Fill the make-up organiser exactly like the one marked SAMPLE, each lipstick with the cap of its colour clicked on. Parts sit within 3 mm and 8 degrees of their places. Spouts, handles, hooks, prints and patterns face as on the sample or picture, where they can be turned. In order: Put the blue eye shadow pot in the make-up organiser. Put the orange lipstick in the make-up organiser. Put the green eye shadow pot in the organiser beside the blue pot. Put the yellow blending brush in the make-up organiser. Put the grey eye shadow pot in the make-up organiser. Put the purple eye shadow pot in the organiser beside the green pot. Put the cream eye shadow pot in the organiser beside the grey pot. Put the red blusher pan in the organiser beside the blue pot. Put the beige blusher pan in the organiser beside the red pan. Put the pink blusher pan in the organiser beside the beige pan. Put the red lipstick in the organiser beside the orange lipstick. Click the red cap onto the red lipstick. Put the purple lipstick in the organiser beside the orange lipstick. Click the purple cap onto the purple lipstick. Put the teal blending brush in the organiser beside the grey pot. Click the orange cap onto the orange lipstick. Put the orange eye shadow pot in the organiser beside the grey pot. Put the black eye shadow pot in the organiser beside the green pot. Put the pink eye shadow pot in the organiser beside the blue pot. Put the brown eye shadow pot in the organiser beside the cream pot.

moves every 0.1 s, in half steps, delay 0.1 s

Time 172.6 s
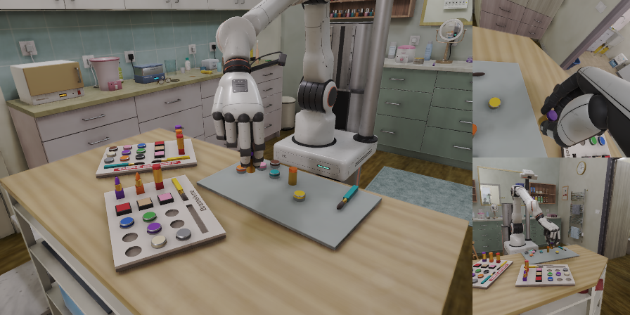C524 R503574417501600500502500400009t522552676i535583678m508582677r485561579l469560572e563479524

R398500509
R400500509
R400498509
R399498507t504533486i495480492m500485493
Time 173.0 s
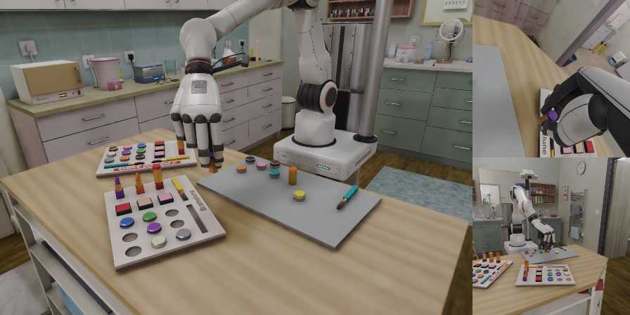C524 R481574418500600500502500400009t522552676i535583678m508582677r485561579l469560572e551482517

R399498507
R398500509
R398500509500502500500
R400498509
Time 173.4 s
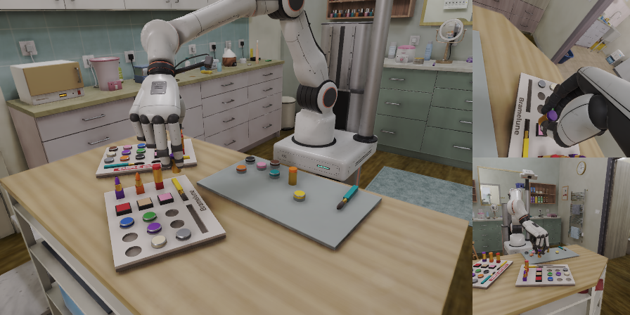C524 R458574420501600500502500400009t522552676i534583678m508582677r485561579l469560572e537489511

R402498507
R402500507
R402504507
R416506505
